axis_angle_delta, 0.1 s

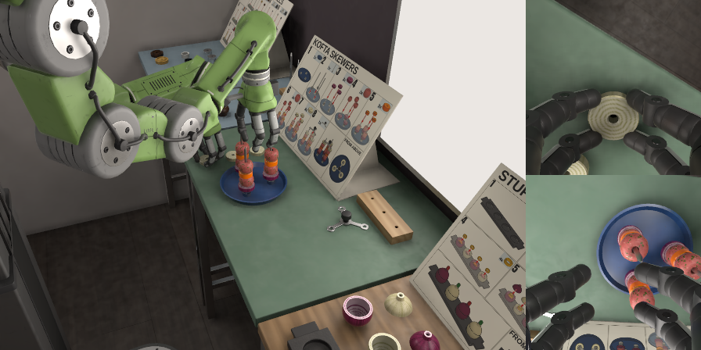R 469 96 182, 0 0 -100, -8 100 0, 34, tips 18 -25 146, 18 25 147, -18 25 146, -18 -25 147. L 407 312 14, 0 0 -100, -43 90 0, 19, tips 19 17 145, 18 -18 145, -18 -16 145, -18 16 145. Base. Camera 85 -794 795, 33 73 -59, 91 -41 -1

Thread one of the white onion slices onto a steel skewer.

right position: 1.5 -1.9 -0.3; rotation: 0.00 0.00 1.00 17.0; gripper: 3.4; thumb: 0.0 0.0 0.0; index: 0.0 0.0 0.0; middle: 0.0 0.0 0.0; ring: 0.0 0.0 0.0
left position: 0.0 -0.2 2.0; gripper: 0.4; thumb: 0.0 -0.6 -0.2; index: 0.0 1.1 -0.4; middle: 0.0 0.9 -0.3; ring: 0.0 -0.9 -0.3
